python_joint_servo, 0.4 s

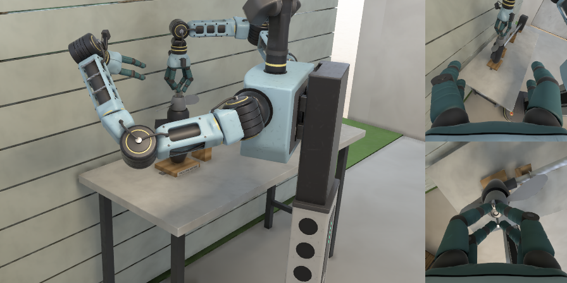R joints 129 53 -122 95 -68 89 -12, 490 -290 335, 0 0 -100, -69 -73 0, 5, tips 18 -14 131, 19 7 130, -19 14 132, -19 -7 131. L joints 69 40 -30 90 -66 89 -117, 500 111 488, 4 -87 -49, -98 -12 14, 112, tips 19 66 131, 19 -66 131, -19 -66 131, -19 66 131. Torso joints 701. Base. Camera -289 1457 905, 32 -87 -38, -93 -35 4
right.servo_j([2.256, 0.930, -2.137, 1.659, -1.186, 1.549, -0.205])
right.gripper.move(0.005)
right.move_thumb(0.018, -0.014, 0.131)
right.move_index(0.019, 0.007, 0.130)
right.move_middle(-0.019, 0.014, 0.132)
right.move_ring(-0.019, -0.007, 0.131)
left.servo_j([1.199, 0.701, -0.518, 1.578, -1.156, 1.550, -2.047])
left.gripper.move(0.112)
left.move_thumb(0.019, 0.066, 0.131)
left.move_index(0.019, -0.066, 0.131)
left.move_middle(-0.019, -0.066, 0.131)
left.move_ring(-0.019, 0.066, 0.131)
torso.move(0.701)
base.move(0.000, 0.000, 0.000)

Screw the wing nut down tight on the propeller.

right.servo_j([2.409, 1.027, -2.096, 1.891, -1.303, 1.598, -0.202])
right.gripper.move(0.034)
right.move_thumb(0.019, -0.026, 0.131)
right.move_index(0.019, 0.025, 0.131)
right.move_middle(-0.019, 0.026, 0.131)
right.move_ring(-0.019, -0.026, 0.131)
